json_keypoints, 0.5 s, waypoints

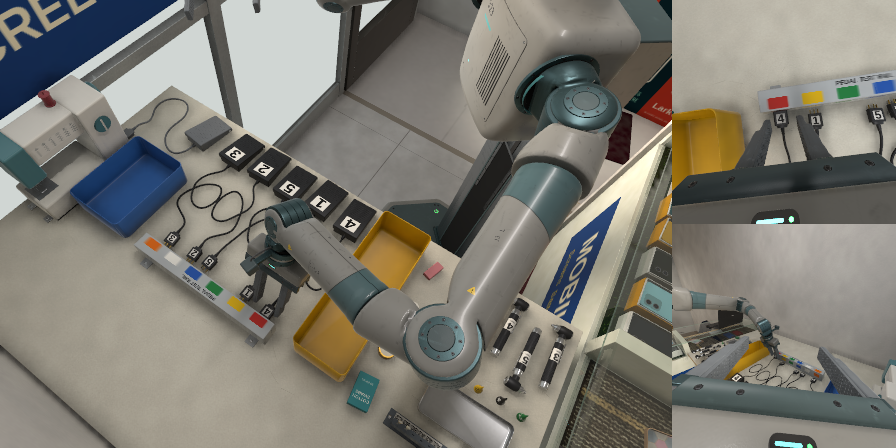R 657 -152 401, 3 99 -13, 99 -4 -14, 128. L 609 363 52, 22 25 -94, 76 -65 0, 47. Camera 553 672 966, -11 -47 -87, -99 11 6
{"right": {"points": [654.0, -271.1, 416.9, 583.9, -148.9, 410.9, 730.3, -155.5, 390.6]}, "left": {"points": [582.9, 332.1, 165.1, 634.4, 340.8, 52.0, 583.8, 384.4, 52.1]}}

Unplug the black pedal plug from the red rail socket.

{"right": {"points": [655.1, -271.9, 415.5, 585.1, -149.7, 409.5, 731.5, -156.4, 389.2]}, "left": {"points": [584.4, 341.9, 143.1, 635.5, 350.8, 29.9, 584.8, 394.4, 30.2]}}
